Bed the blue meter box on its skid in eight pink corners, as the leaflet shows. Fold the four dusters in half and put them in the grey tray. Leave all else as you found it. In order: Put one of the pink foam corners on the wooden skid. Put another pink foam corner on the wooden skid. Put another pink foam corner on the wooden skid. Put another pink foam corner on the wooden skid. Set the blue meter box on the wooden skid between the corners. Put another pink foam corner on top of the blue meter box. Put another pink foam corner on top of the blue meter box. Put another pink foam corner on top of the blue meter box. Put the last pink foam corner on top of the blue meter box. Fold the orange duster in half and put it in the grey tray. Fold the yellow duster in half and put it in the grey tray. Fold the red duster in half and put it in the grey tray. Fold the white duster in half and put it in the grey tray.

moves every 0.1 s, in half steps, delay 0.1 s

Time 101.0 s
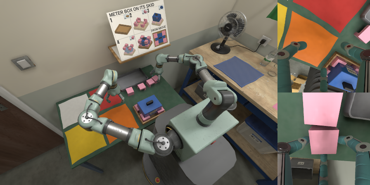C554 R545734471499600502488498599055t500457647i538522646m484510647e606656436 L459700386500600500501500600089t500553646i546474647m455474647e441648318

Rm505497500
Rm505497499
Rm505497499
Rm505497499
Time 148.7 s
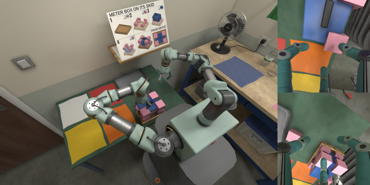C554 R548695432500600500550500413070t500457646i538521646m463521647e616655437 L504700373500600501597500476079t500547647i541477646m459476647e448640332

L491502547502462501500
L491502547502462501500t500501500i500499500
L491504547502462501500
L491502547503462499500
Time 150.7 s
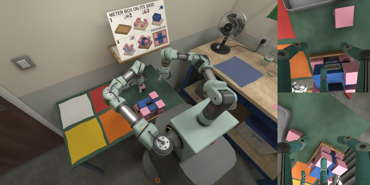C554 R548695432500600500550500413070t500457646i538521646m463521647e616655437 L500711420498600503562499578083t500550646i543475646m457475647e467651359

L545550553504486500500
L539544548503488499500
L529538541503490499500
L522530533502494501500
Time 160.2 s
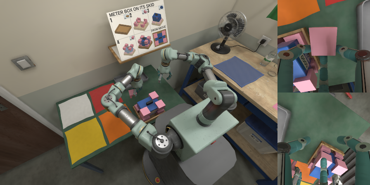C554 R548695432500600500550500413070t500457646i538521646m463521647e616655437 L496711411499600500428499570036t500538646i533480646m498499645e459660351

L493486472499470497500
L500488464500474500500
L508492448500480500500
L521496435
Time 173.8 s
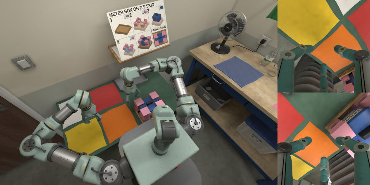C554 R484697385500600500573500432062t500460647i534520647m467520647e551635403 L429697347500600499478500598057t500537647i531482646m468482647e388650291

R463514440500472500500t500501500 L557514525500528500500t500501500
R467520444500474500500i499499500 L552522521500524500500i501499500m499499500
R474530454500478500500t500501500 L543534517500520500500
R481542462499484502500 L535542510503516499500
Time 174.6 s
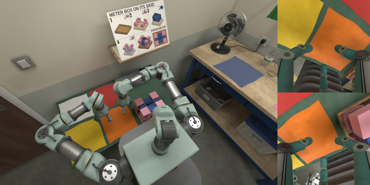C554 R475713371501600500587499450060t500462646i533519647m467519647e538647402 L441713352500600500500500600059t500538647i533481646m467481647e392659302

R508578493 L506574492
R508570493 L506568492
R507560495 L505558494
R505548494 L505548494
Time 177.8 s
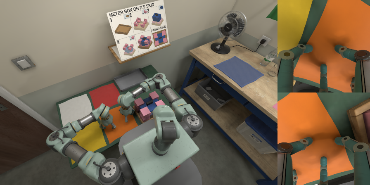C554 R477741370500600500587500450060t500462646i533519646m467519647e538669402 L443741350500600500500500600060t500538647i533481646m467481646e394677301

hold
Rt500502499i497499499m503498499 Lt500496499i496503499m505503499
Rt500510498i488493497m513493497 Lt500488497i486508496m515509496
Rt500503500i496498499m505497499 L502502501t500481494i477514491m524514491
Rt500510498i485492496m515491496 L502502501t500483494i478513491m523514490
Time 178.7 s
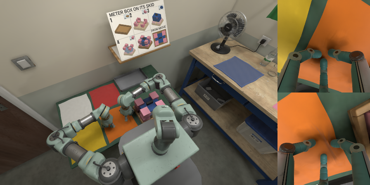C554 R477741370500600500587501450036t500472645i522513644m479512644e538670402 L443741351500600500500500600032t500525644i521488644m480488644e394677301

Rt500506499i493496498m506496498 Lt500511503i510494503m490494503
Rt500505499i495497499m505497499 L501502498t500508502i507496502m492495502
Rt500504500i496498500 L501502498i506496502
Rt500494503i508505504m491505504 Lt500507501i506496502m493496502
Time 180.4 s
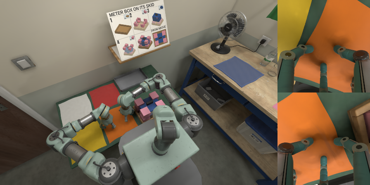C554 R477741370500600500587501450055t500465647i531518647m470518647e538669402 L443741351500600500501500600053t500534647i531482646m471483647e394677302

R503504499i503501501 L504504497
Rm499500501 Li505498501
Li504499501m495498501
Ri502500502
Lt500501500i503499501
R503504499i502500501m499500500 Lm495499501
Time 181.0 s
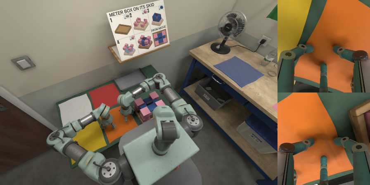C554 R477740370500600500587500450053t500466647i530518647m470517647e538669402 L443740351499600500500500600053t500534647i531482647m471483647e394677302

Ri502500501 Li502499501
R503504499m500499500
Ri501500501 Li501500501
R503502499i501500500 L501502498
Rm501499500
Ri501499500 L501504498i500500501
Ri500499500 Lm496499501
hold
Rm502499500 Lm497499501
hold
Ri499499500m502499499
Li500501500m498499501
hold
Ri499499500
Rm500501501 Li499501500
R501502498 Lm499499501
hold
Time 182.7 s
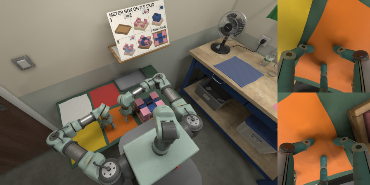C554 R477741370500600500587500450051t500466647i530518646m471516646e538669402 L443740351499600500500500600053t500534647i530483647m470483647e394676302

Rm499501500
R501504498i498498500 Li498501500
Lm499499500
Li498501499
Li497501499
Lm500499500
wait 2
R501502498 Lm500500501
Ri498497501m498501501
L504504497
Lm501500501
R502504496i498497500
Rm499501500
Lt500499500i500500501
hold
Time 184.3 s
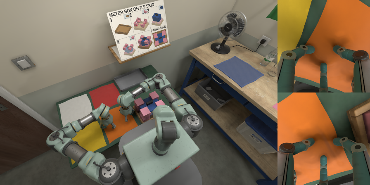C554 R477741370500600501587500450052t500466647i529517647m470517647e538669402 L444740351500600500500500600050t500533647i528484647m471483647e394677302

R501502498
L501504498
Ri498497499 Lm499500500
Rm500501500
hold
Lt500500499i501500500
L501502498
R499502497i499498500
R499504497 L501504498
L503504499t500500501i502499501
Ri498498500
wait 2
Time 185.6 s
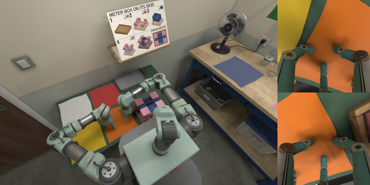C554 R477741370500600500587500450051t500467647i529517647m471517647e538669402 L444741351499600500500500600050t500533646i529483646m471483646e394677302

Rm500500501 Lt500501500
R499502497
hold
hold
R501504498 Lt500501500m498500501
Ri498498500
Li502499501
R501502498
hold
Rm499499500
hold
L501502498m497500501
Ri497499500
Rm499499500 L501504498i502498501
hold
Rm499499500 Li503498501
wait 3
Ri498499499
hold
Lm496500501
hold
R501502498
L501502498
R501504498i499500501
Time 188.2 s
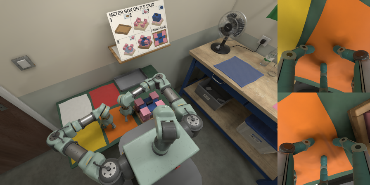C554 R477741370500600500587500450050t500467647i528516646m471517646e538669402 L444741351500600500501500600051t500534646i529483647m471483647e394677302

Ri500500501 L501504498i504498501
hold
Lm496501501
R501502498m498498501
hold
hold
R501504498i501501501
hold
hold
R501502498
hold
Ri502501500 Lm495501501
hold
Ri502502500 Li505497501
hold
hold
R501504498m497498500
Ri502502501
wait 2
R501502498
hold
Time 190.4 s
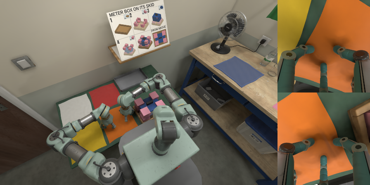C554 R477741370500600500587500450051t500467647i529517646m471516646e538669402 L444741351500600500501500600051t500534646i529483646m471483647e394677302

R501504498 L503504499
Rm498500501
hold
Ri502502502
R501502498
Lm494500501
R501504498m498500500
L501502498
Rm498501500 Lt500499500
Ri502501501 Lm494501501
Rm499501500 L503504499
R504502497
Rm500501500
Lt500500501
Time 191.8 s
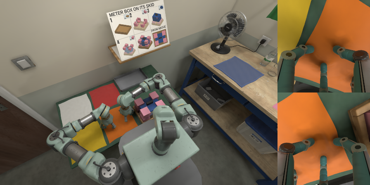C554 R476741370500600500587500450052t500467647i529517647m470517647e538669402 L444741351500600500501500600052t500533647i529483647m470483646e394677302

Ri502501500m501500500 Li504498502
Lt500501501
Lt500501500
Rm501500500 L501504498
Li505499501
R503502499m502500500 Lt500501500m497500501
R503504499 L503502499
Lm497499501
Ri501501501 L503504499m498499501
Li504499501
L501504498
Rm502500500 Lm498499501
hold
Ri500501501
Rm503500500 Lm498498501
hold
R503502499 Li503500501m499498501
hold
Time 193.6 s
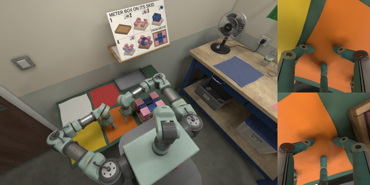C554 R477741370500600500587500450051t500467647i529517647m471517647e538669402 L444740351500600500500500600052t500534647i530483647m470484647e394677302

L501502498
hold
L501504498
Li502500500
Lm500498501
R501504498
Ri500502501
Rm501501500
hold
R503502499 Li501501500m500497500
Ri500501501
Rm500499500
Rm500499500
Li500501501
Rt500505500i495497500m504497500
Rt500512500i489494500m510494500
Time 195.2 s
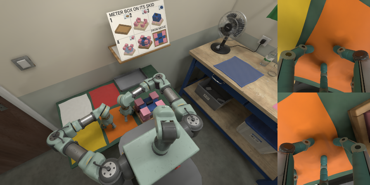C554 R477741370500600500587500450050t500467647i529517647m472517647e538669402 L444741351500600500500500600052t500534647i530483647m470483646e394677302

Rt500513500i489493500m511494500
Rt500502499i496497499m502499499
R498504495t500508496i484490494m511494495
Rt500503500i496498499m503498500 Lt500500499i499502500
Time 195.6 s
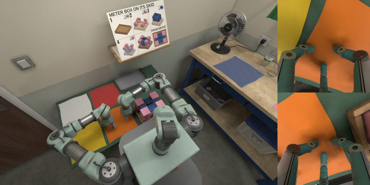C554 R477740370500600501587500450035t500477646i526515648m480512646e538669402 L444740351499600500500500600052t500534647i530483647m471483646e394677302

Rt500509497i488493495m510494496
Rt500515493i481489489m518489489 Lm501498501
Rt500523487i470483480m528484479 Lt500500501
R501500498t500518490i478487484m521488484 Lt500500501
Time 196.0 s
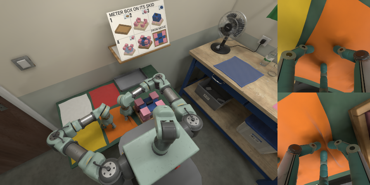C554 R476741370500600500587500450002t500491641i509505640m494503640e538669402 L444740351499600500500500600052t500534646i530483647m470483647e394677302

Rt500490505i507505505m492506506
R501504498t500498502i497499501m502500501 Lm501498500
R502504501t500505498i488494495m510496495
R502506501t500508497i489494495m510495495
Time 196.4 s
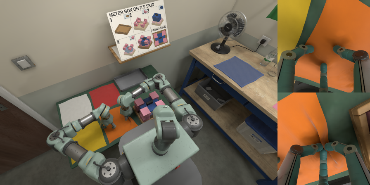C554 R476742370499600500587501450004t500489643i510505642m493504642e538670401 L444740351500600500500500600052t500534647i530483647m470483647e394677302

Rt500503500i494498498m505498498 Li499502500
R503504499t500500501i497500500m502500500
Rt500498502i500501501m500501501
Rt500497502i501501502m499502502 Lm502499501
R503504499t500496502i502502502m498503502
Rt500496502i503502502m498503502
R503504499t500495503i504503503m497503503
hold
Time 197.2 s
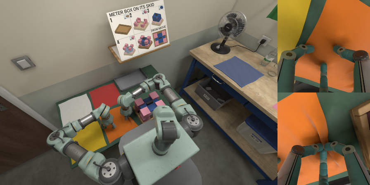C554 R476741370499600500587501450003t500490643i509505643m492503644e538670401 L444740351500600500500500600052t500534647i530483647m471483647e394677302

Rm496503503 Li498502500m501498500
R503504499
hold
R503502499i504503503 Li498502499
hold
R503504499 Li498502499
L501502498m502499500
R503504499 Li500499501
L501504498i501499501
R503502499
Li501498500
hold
R503504499 Li502498500
hold
Li502498501
Lm502500500
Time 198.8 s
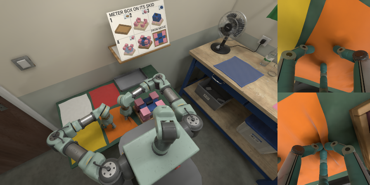C554 R476741370499600500587501450005t500489644i510505644m491504644e538670401 L444741351500600500500500600051t500533646i529484646m471483646e394677302

Lt500500499
R503502499
hold
R503504499
Lt500500501
Li502498501
Lm501501500
R503502499
hold
R503504499
Rt500497502 Lt500501500
Li502497501
hold
R503502499t500496502i504503502m496503502 L501504498
Rt500494502i505503502m495504502
R503504499m494504502 Lm501501501
Rt500493502i505503502m494504502
Rt500493503i505504503m494504503
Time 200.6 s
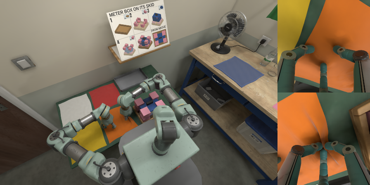C554 R476741370499600500587501450009t500487645i511506644m489506645e538670401 L444740351500600500501500600051t500534647i529483647m471483647e394677302

Rt500492503i506504503m493504503
R501502498t500492503i507505503m493505503 Li502497501
Rt500491503i507505504m492505503 Lm500502500
Rt500492503i507505504m493505503
R503504499t500493503i507505504m493504503
Rm494504503 L501504498
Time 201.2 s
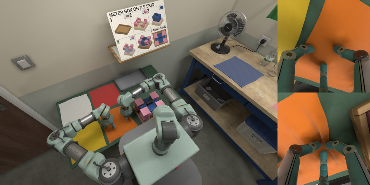C554 R476741370499600500587501450017t500482647i513508646m485509646e538669401 L444741351500600500501500600051t500534647i529483647m471483647e394677302

Ri507505503
R503504499i507505503
hold
Rt500496502i507505503
R503504499i507505503 Li502496501
Rt500497501
Rt500497501m496502502 Lm499502500
hold
R504502500t500498501
hold
R503504499t500499501m496501502
R503504499i506503502
Rm497501501
Rt500500499
Ri505502502
Rm497500501
Rt500501500i504502502 Lm499503501
Rm498500501 Lt500499500
Ri504501502
R503502499t500501500
hold
Ri503501502 Lt500501500
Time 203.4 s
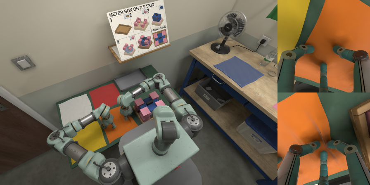C554 R476740370500600500587501450019t500483647i515509647m484509647e538669401 L444741351500600500501500600051t500534647i529483647m471483647e394677302

R503504499 Lm498503500
Rm499500500
Ri503501501
hold
R503502499i503501501
hold
Ri502500501m500499500
R503504499
hold
Rm501500500
hold
R502502501
Li502496501
Ri501500501
hold
R503504499i501500501m502500499
Rt500501499i499499500m502499499
R501504498t500507497i492495496m509495496
Rt500512494i485492492m514492492
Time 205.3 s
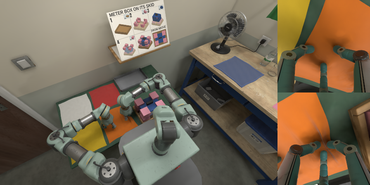C554 R477741370500600500587500450015t500485646i514508646m487507646e538669402 L444741351500600500501500600051t500534646i529483647m471483646e394677302

R499502497t500516492i479488487m519489488
Rt500511495i486492491m513493492
R501498498t500506497i489494494m510496495
R503500499t500504498i491496495m508497496
R503504499t500502499i494497497m505498498 Li503496501
R502506501t500501500i496498499m503500499 Lm498504501
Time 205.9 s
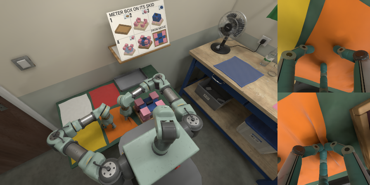C554 R476741370499600500587501450001t500492643i508504643m493503643e538670401 L444741351500600500501500600051t500534646i529483647m471483646e394677302

Rt500499501i499500500m501501500
R502504501t500498502i500501501m499502501
Rt500497502i501501502m499502502
Ri502501502m498502502 Lm497503500
R503504499t500496502
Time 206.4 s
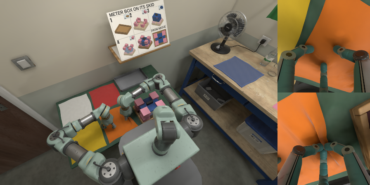C554 R476741370499600500587501450003t500491644i508505644m492504644e538670401 L444741351500600500501500600052t500534646i529482647m471484646e394677302

R503504499
Ri503502502 Li502497501
Rm497502502
R503502499
Li502498501m497502501
R503504499
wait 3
Rt500496502
R503502499 Lm497501501
Li502499502
R503504499
hold
L503504499i503499501
Lm498501500
hold
hold
R502502501 Li503500500
hold
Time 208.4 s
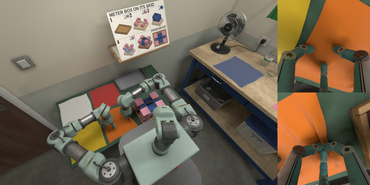C554 R476741370499600500587501450004t500490645i509505644m491505645e538669401 L444741351499600500500500600052t500534646i530483647m471484646e394677302

hold
R503504499 Lm498500501
Rt500497502 Li502500501
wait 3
R503502499 Li502501501
Lm498499501
R503504499
hold
hold
Li501501500
hold
R503502499
hold
R503504499
Li501502500
hold
L502504501
Rt500496502i503502502m497502502 Lm497498501
R503502499
Rt500495502i504502502
R503504499t500494503i504502503m496503503
Ri505503503m495503503 Li500503501
Rt500493503m495504503
Ri506503504m494504503
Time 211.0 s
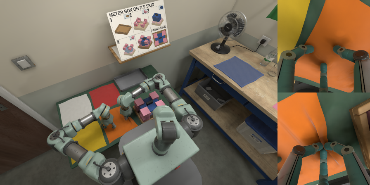C554 R476741369499600500587501450005t500489646i509505645m491505645e538669401 L444740351499600500500500600052t500534646i529483647m471483647e395677302

R502504501t500493503i506504504
Rt500493503i507504504m494505503 L503504499
R502504501t500493503m494504503 Li500503500
R503504499i508504504m494504503 L503502499
Ri508505504
R503504499t500493502i509505503 L503504499
Rt500494502m494503502
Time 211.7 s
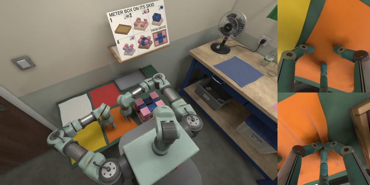C554 R476741369499600500587501450010t500486647i510506646m489507647e537669401 L444740351499600500500500600052t500534646i529483647m471483647e395677303

R504502500
Ri508504503m494503502
Li500504499
R503504499t500498501m496502502 L503502499
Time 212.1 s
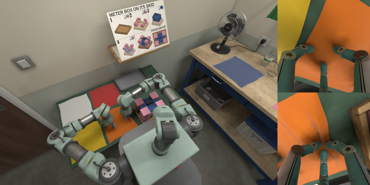C554 R476740369499600500587501450015t500484647i513507647m487508647e538669401 L444740351499600500500500600052t500534646i529483647m471483647e395677303

Ri505503503m497502502
Rt500499501 Li499501500
Rm497501501 L501504498i499498500
R504504500t500500501i505502502m498501501
Rt500500499 Li500497500
R504502500i504502502m499500501 Lm496499501
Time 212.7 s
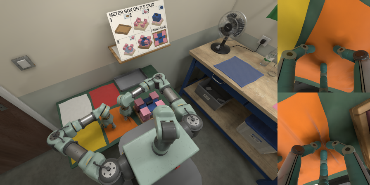C554 R476740369499600500587501450014t500484647i513507647m487508647e537669401 L444741351500600500501500600051t500534646i529484646m471483646e394677302

Rt500501500 Li501498501
R503504499t500502500
Ri504502501m499500500 Li501498501
Ri503502501
Rt500501499m499500500
R504502502m500499500 Li501497501
Ri502501501
hold
R502504501m501499499 Li502497501
Ri502501501
Ri501501501
R503502499m502499500
R503502499 Lm497500501
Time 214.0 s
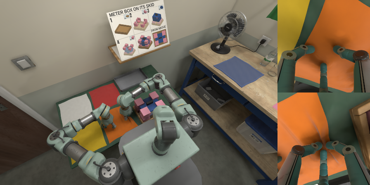C554 R476741370499600500587501450011t500487646i512507647m488506647e537669401 L444741351500600500501500600051t500534646i529484646m471483646e394677302

R503504499
Ri501500502 Li503496501
Ri501500501
hold
R503502499
hold
R503504499
Ri501500501m501501499
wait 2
Ri500499500 Li503496502m496501502
R501502498t500507497i491495495m508495496
Rt500514493i482490489m516490490 L503502499
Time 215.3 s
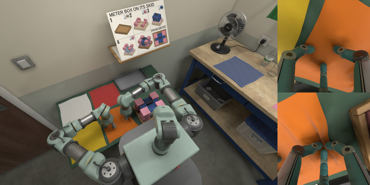C554 R476741370500600500587500450007t500488646i511506646m491506645e538669401 L444740351500600500501500600051t500534646i529484647m471483647e394677302

R499502497t500517490i477487484m521487485 L503504499i504495501
R499502497t500513492i480489486m518490487
Rt500511493i482490488m516491489 L502504496m496502501
R501502498t500510494i483491489m515492490
Rt500510495i484492490m514492491 Li503497501
Rt500509495 Lm495502500
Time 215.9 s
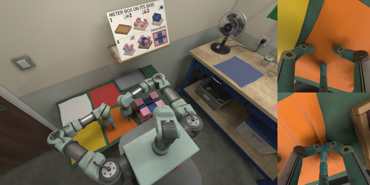C554 R476741369500600500587500450001t500492644i508504645m493504644e537669401 L444740351500600500501500600052t500534646i530482647m470483647e395677303

Rm514493491
R501504498i485492491m513493492 Li502497500
Ri486493491 Li502498500
Rt500508496i486493492m512493493
R501502498 Li502498501
Rm512494493
Ri487493492
Rt500507496i487494493m511494493
Rt500506497i488494494m510495494 L501504498
R500504500i489494494m509495495 Li501498501
Ri489495494
Li501499501
R501502498t500505498i490495495m508496496 Lm497500501
hold
Ri491495495 L503504499
R503504499t500504498i491496496m507496496
Rt500503498i492496496m506497497 Lm498500501
Rt500502499i494497497m505498498
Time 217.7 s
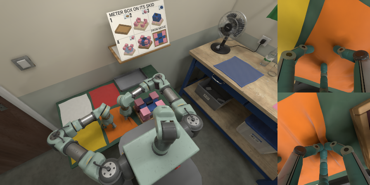C554 R476741369500600500587500450002t500491645i509504645m493504645e537669401 L444741351499600500501500600052t500534646i530483647m471483647e395677303

Ri494498498m504498498
R500502500
Rt500502499
Ri495498498
R503504499m503499498 L501502498
Rt500501499 Li500500501
R503502499t500501500m503499499 L501504498
Rt500502499 Lm498499501
Rt500504498i492496496m506497497
hold
R502504501t500503499i494497497m505498498 Li500501500
Rt500502499m504498498
Ri495498498 Lm499499501
L503502499
R501502498m503499498
Rt500501500m503499499
hold
Rt500502499m504498498 Li499501499
hold
Rt500501500i496498499m502499499
Ri496499499
Lm498499500
Ri497499499m501500500
Ri495498498m503499499 Lt500495500i497502500m504503500
Rt500506497i489494495m509495495 L501502498t500488500i491505500m510506500
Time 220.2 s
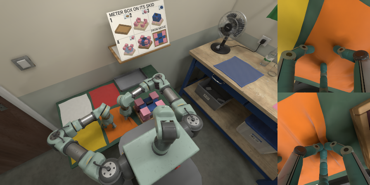C554 R476741369500600500587501450002t500491645i509504645m492504645e537669401 L444741351500600500500500600051t500534646i529484646m471483646e395677303

Rt500511494i483491490m515492490 Lt500488500
Ri483491489 L500504500t500488500i490505501m500500499
Lt500488500i490505500m499500499
Ri484492490 Lt500489500i490506500
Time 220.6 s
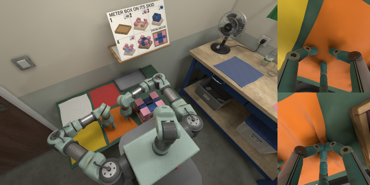C554 R476741369499600500587501450001t500492645i508504645m493503645e537669401 L445740351500600500501500600033t500520647i519488647m473484647e395677303

Rm514493491 Lt500495497i492506496m509506497
L504504497t500486492i480514488m524514491
L504502500t500479486i470519477m534519481
Ri485492491 Lt500480487i475515480m528516482
